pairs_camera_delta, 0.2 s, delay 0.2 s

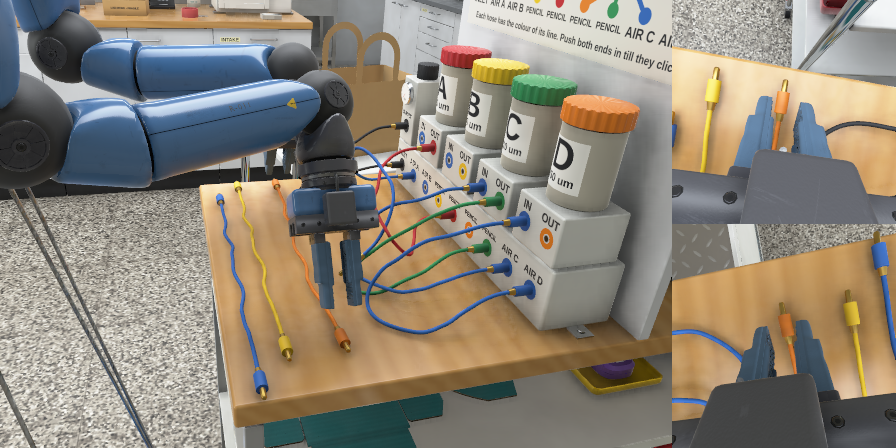R 5 82 636, 10 99 -7, -96 8 -25, 21. L -103 -106 989, -18 51 84, 96 -8 26, 21. Base. Camera 415, 5 -89 -46

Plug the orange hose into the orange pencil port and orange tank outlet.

R: position x=+0 y=+10 z=+1 rotation rx=+0.1 ry=-1.3 rz=-0.7 | L: position x=-1 y=+8 z=+7 rotation rx=-0.4 ry=+0.5 rz=-0.2 | base forward=+0 left=+0 turn_left=+0.0
